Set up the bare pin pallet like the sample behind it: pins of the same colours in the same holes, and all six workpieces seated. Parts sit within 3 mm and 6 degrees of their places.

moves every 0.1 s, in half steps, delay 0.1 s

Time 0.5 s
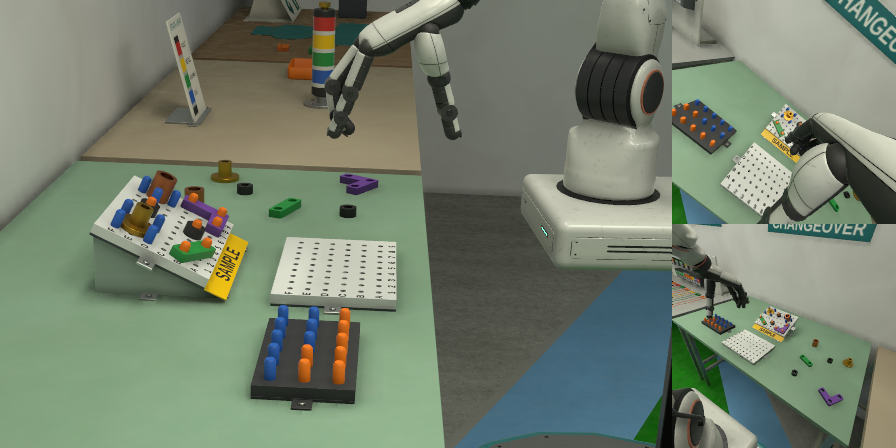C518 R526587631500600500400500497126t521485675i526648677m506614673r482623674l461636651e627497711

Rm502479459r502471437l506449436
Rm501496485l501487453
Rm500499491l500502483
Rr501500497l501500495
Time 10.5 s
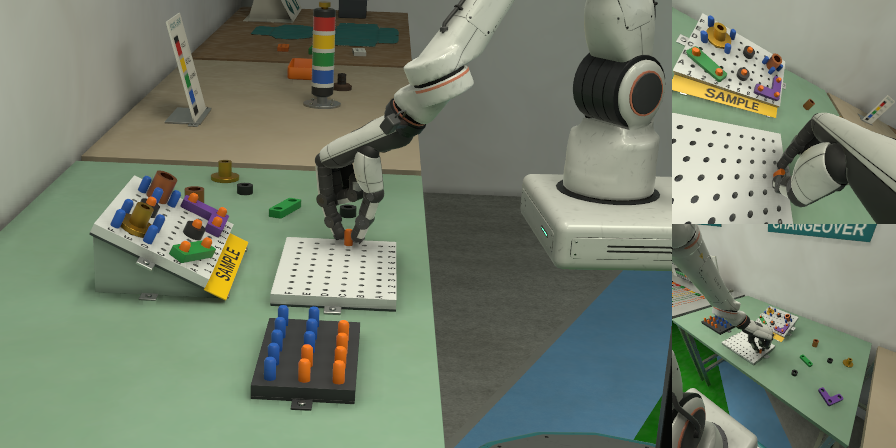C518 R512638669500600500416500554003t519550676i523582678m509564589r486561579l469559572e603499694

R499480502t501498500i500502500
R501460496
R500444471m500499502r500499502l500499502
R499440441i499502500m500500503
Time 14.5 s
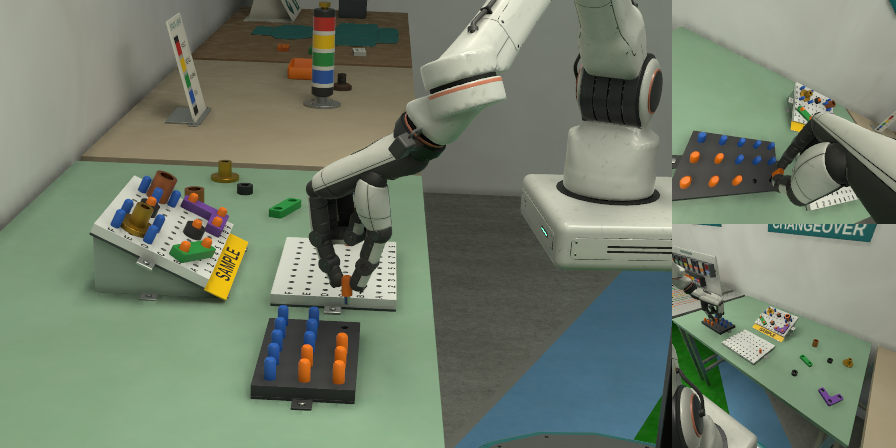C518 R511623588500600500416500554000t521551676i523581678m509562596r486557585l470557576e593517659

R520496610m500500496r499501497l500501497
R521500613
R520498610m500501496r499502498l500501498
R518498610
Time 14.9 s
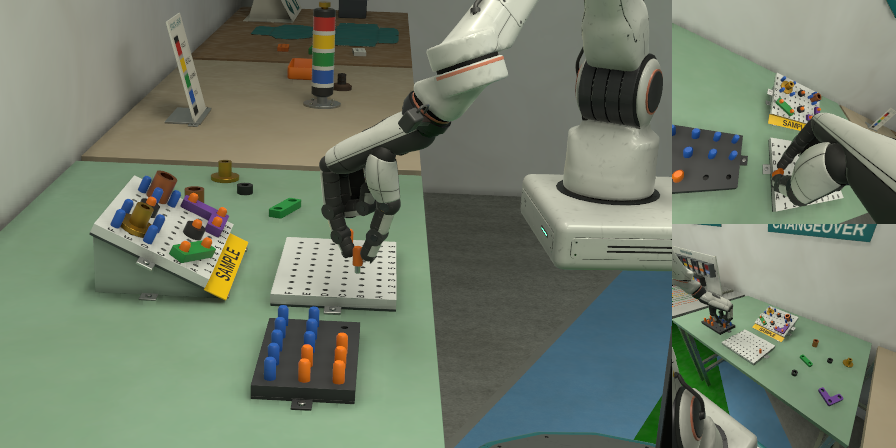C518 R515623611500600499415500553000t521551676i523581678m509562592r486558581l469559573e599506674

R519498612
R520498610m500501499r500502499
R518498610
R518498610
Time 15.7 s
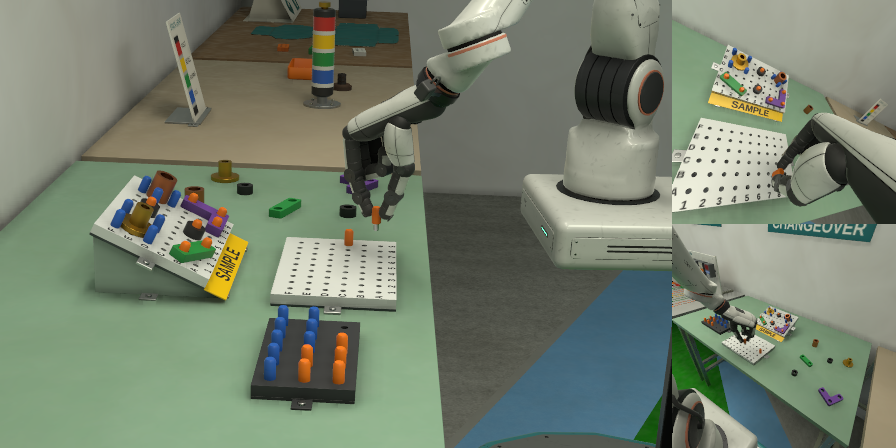C518 R523623656500600499415501553000t521551676i523581678m509564589r486561580l469559572e615497699

R510540559
R505544533
R503538511
R500522500
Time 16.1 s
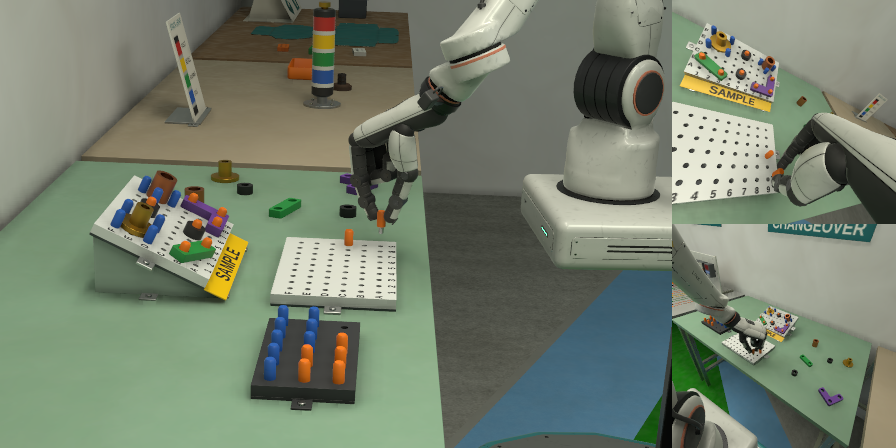C518 R525632670500600499416501554000t521551676i523581678m509564589r486561580l469559572e616497701

hold
hold
hold
R499502502
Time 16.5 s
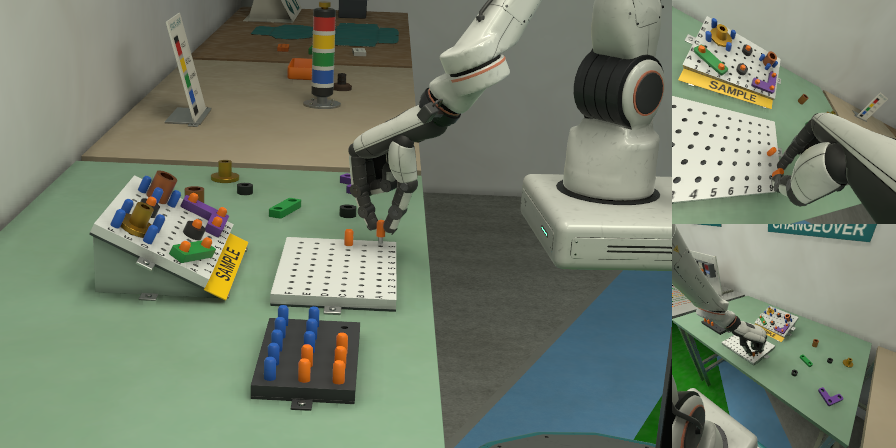C518 R525634669500600500416500554000t521551676i523581678m509564589r486561580l469559572e615497700

R499506502
R499508502
R499508502
R499508502
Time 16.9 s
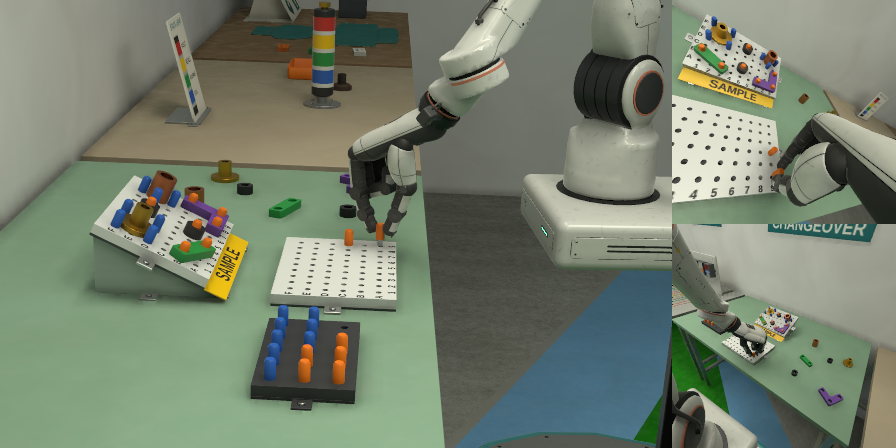C518 R525635669500600500416500554000t521551676i523581678m509564589r486561580l469559572e614497700

R502508501
hold
hold
R499498502
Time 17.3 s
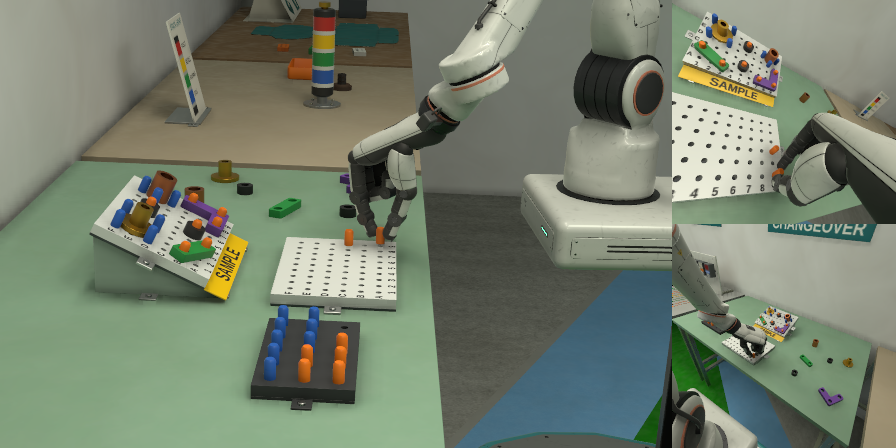C518 R525636669500600500416500554000t521551676i523581678m509564589r486561580l469559572e612497699

hold
hold
hold
R499504502
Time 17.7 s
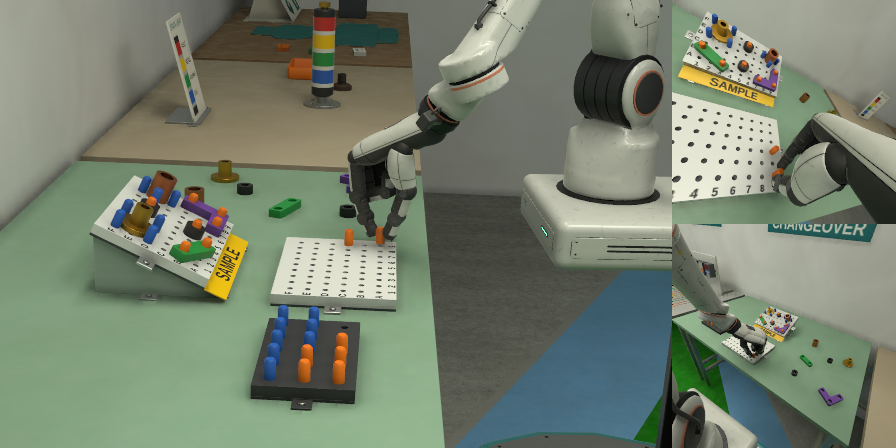C518 R525636669500600500416500554000t521551676i523581678m509564589r486561580l469559572e612497699

R501508502t502507498i501495498
R501508502t500502499i500498499
R499506502t500499500i500501500
Rt500499500i500501500
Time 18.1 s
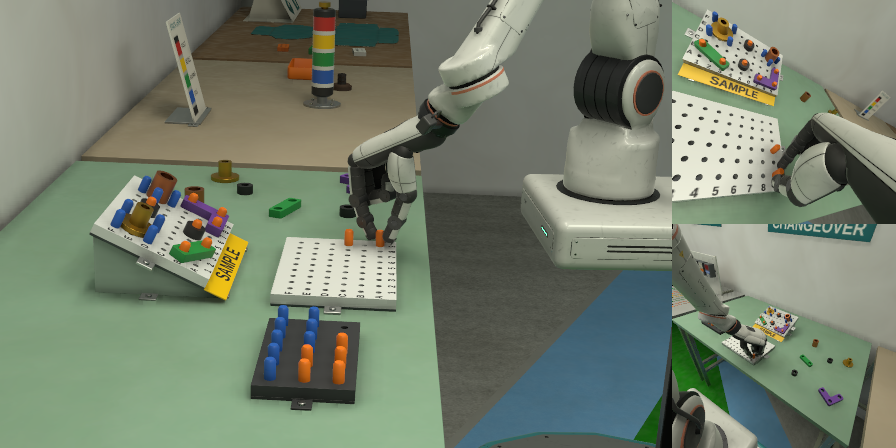C518 R525638669500600500416500554002t521549676i523582678m509564589r486561580l469559572e611498698

R501498502t500498500i500502500
R501480502t500498500i499503500
R501460496t500498500
R496446472i499502500m500498504r500499502l501498503
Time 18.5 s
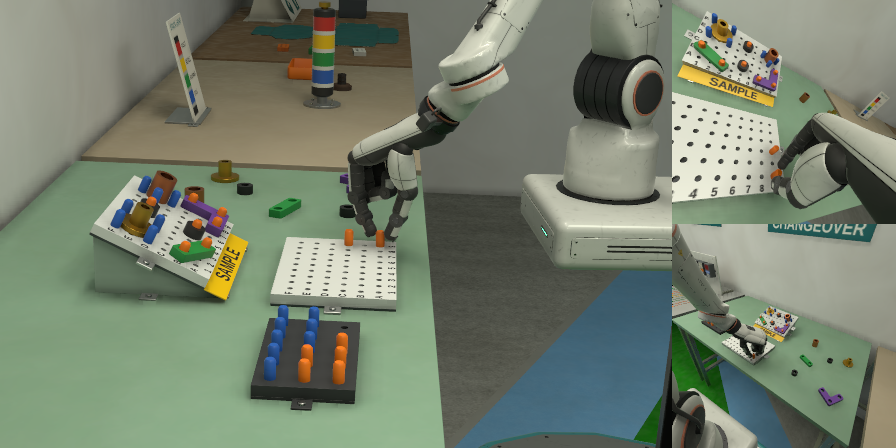C518 R525635669500600500416500554006t521547676i522584678m509564589r486561580l469559572e612497699

R492442443i500502500m500499506r500495505l500499505
R486458414m500497507r500497508l501496506
R485480397t501500500m500499509r500499505l501498507
R483496389m500500506r500500503l501499505
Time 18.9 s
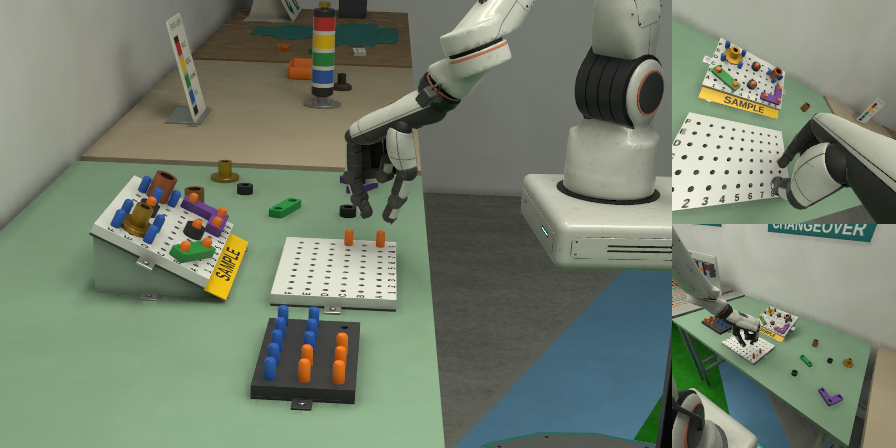C518 R522625655499600500416499554006t521547676i522587678m509561596r486557587l469556578e614497699

R483498389m499501506r500500503l500501504
R485500389r500500503l501500503
R484500391m500500503r500500503
R484498391m500500503r500500503
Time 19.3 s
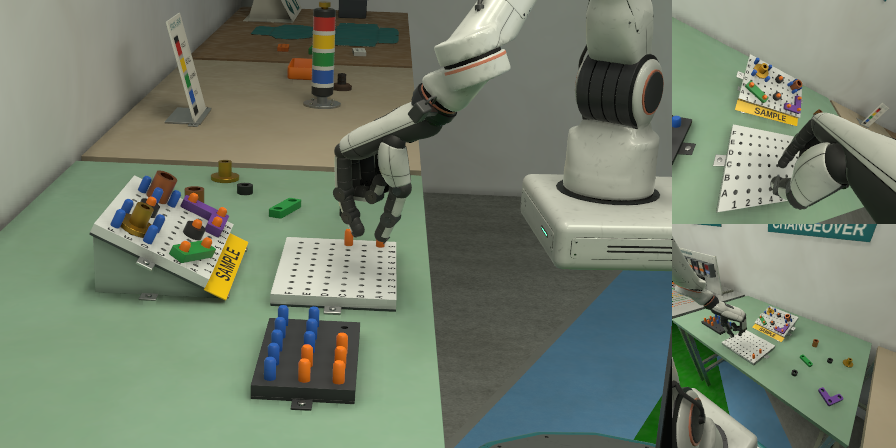C518 R519625631500600501416499554006t521547676i522587678m509561603r486557591l470555584e604501685

R483498389r500500503
R484498393
R484498393
R484498391
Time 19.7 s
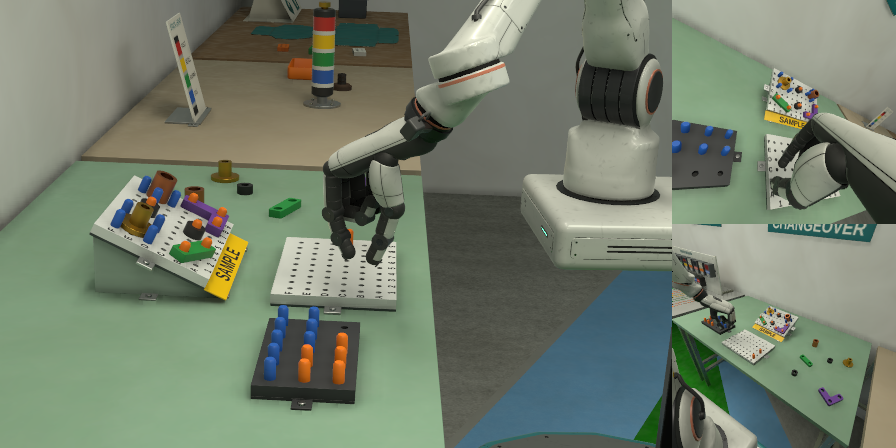C518 R515625607500600501416500554006t521547676i522587678m509561606r486557594l470555584e597509669

R484500391
R484500391
R484502393
R487510404
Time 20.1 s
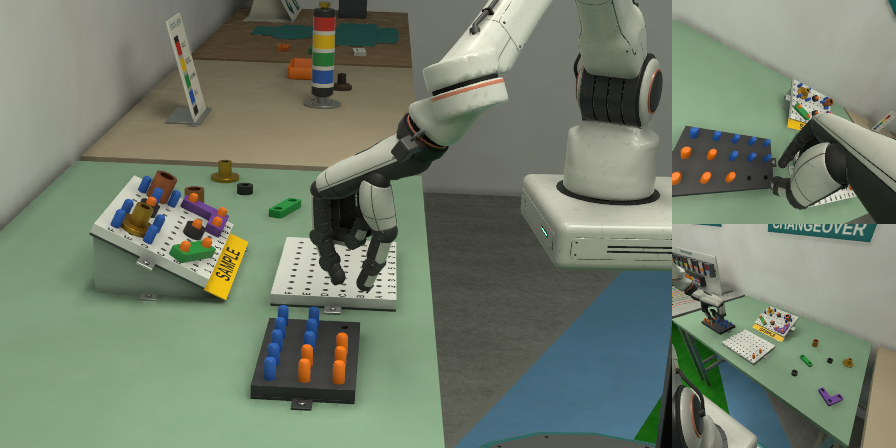C518 R512625583500600501416500554006t521547676i522587678m509561606r486557594l470555584e591521654

R488518419
R492524450
R497528476
R498518493
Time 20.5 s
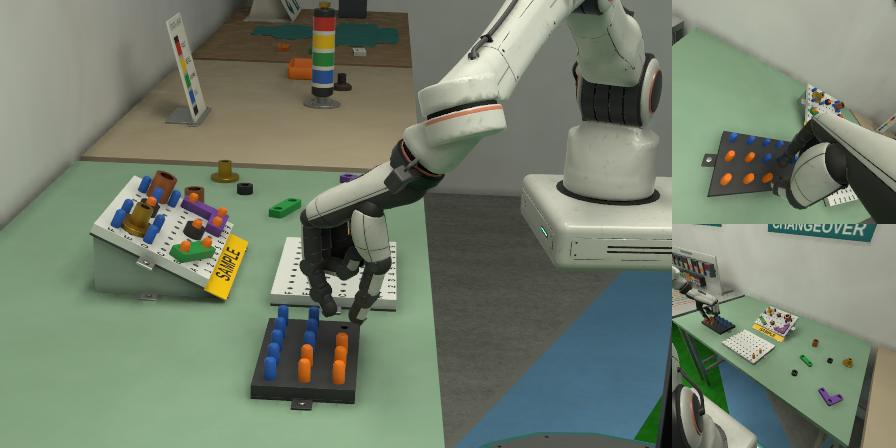C518 R509631568500600501416500554006t521547676i522587678m509561606r486557594l470555584e587537641

R500504500
hold
hold
R501512502
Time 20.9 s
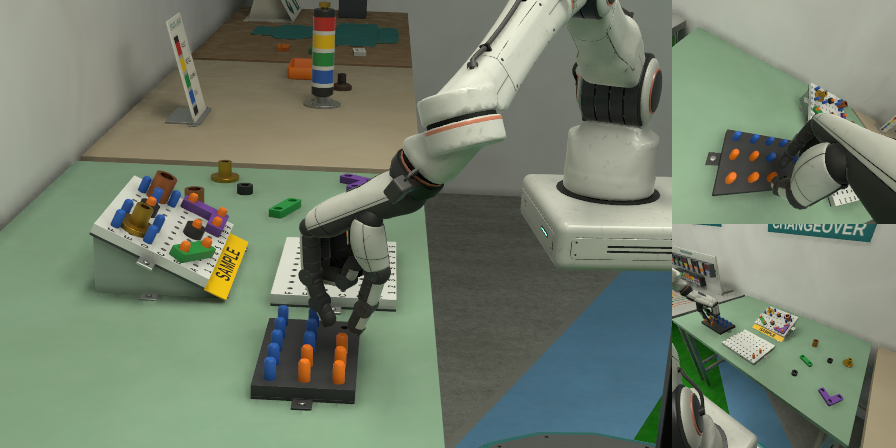C518 R509632567500600500416500554006t521547676i522587678m509561606r486557594l470555584e587537641

R501528502t500502500i500498500
R501528502t500504500i500496500
R501518502t500504500
Rt500504500i500496500
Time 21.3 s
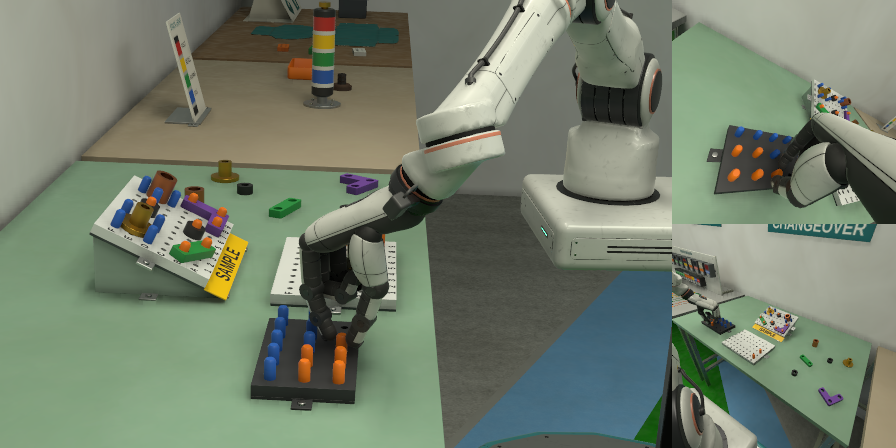C518 R509637567500600500416500554002t522549676i522584678m509561606r486557594l470555584e587538640

Rt500499500i500498500
Rt500503499i500497499m500500499r500500499
R501496502t500507498i501494498m500500496r500500496l500501497
R501480502t501509497i501493497m500499495l501500496
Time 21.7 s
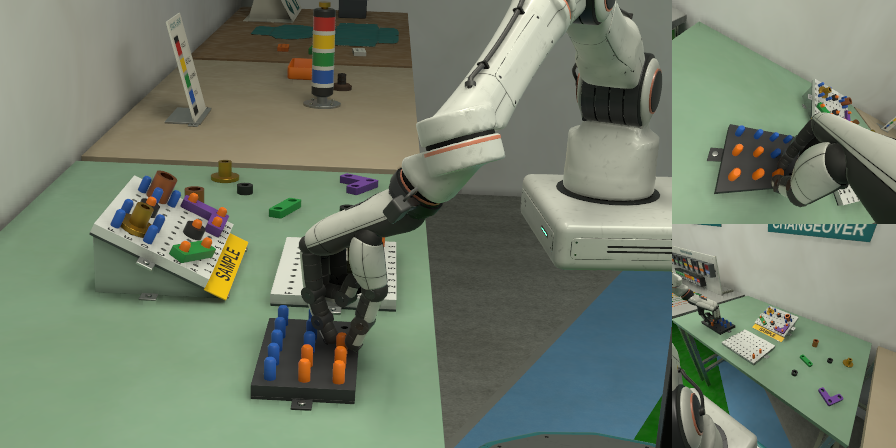C518 R509638567500600500416500554000t521550676i523582678m509562604r486557592l470556583e587539640

R503460505t501509498i501493498m500500495r500500496l501501496
R504438516m500500495r500500496l501501496
R506430535m500500495r500500496
R512444566i501492498m500500496r500501496l500501497
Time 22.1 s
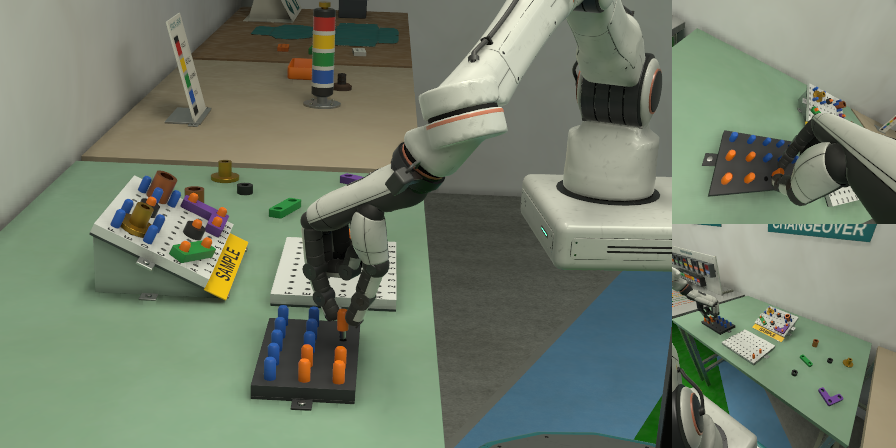C518 R510626571500600500416500554000t521552676i523582678m509562598r486557587l470557578e589531645

R516472592m500500496r500501496l500501497
R518490608m500500496r499501496l500501497
R518494608m500500496r499501496l500501497
R520498608m500501496
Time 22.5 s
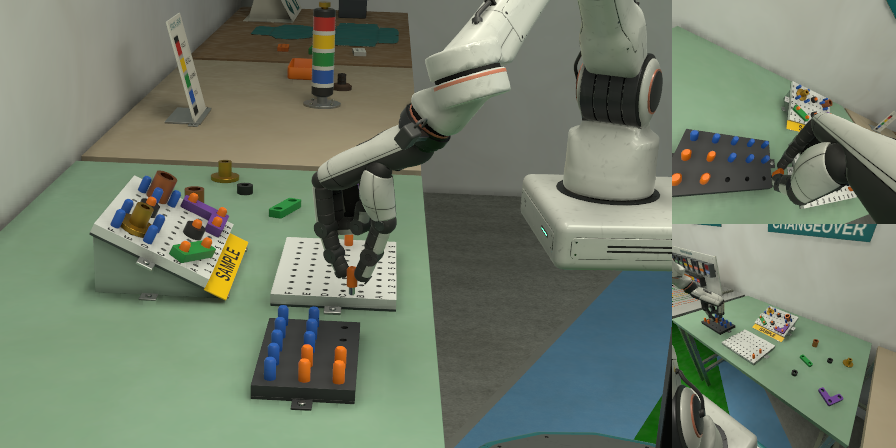C518 R513623589500600499416500554000t521551677i523582678m509562593r486558582l470558575e592519656

R520498608m500501497r500502498l500501498
R520498610
R518498608m500501498r500502499
R518498608
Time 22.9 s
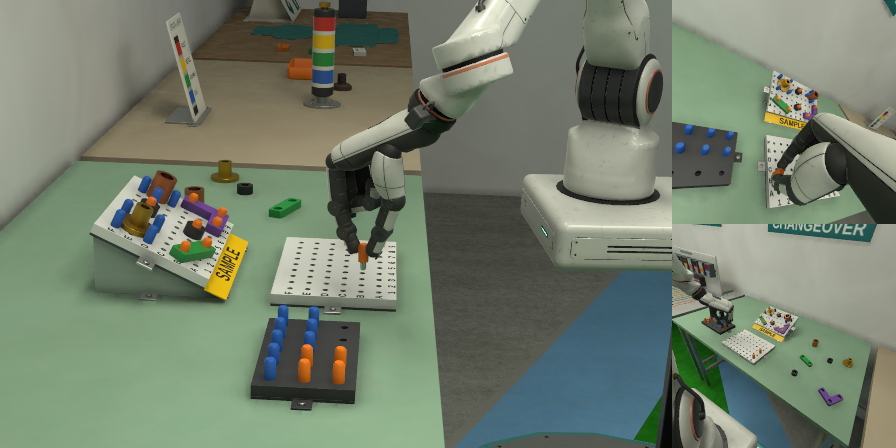C518 R517623612500600499416500553000t521551677i523582678m509563590r486560580l469559572e598507671

R518498608
R518498608
R518500608
R517502605
